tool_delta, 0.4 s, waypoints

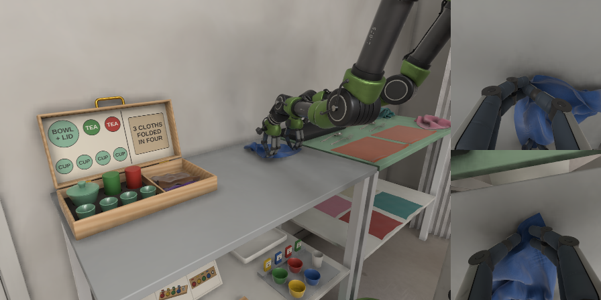R 314 423 1282, 1 100 -2, 57 -2 -82, 13, tips 0 -17 145, 12 13 147, -12 13 147. L 180 407 1141, -5 100 7, -55 -8 83, 0, tips 0 3 145, 12 -4 147, -12 -4 146. Base. Camera 1290, 0 32 95, 100 1 0

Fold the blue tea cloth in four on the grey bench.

R500502503499500500487t500507500i500492500m500492500 L500500500500500500501t500478486i500519490m500518491 B500500500
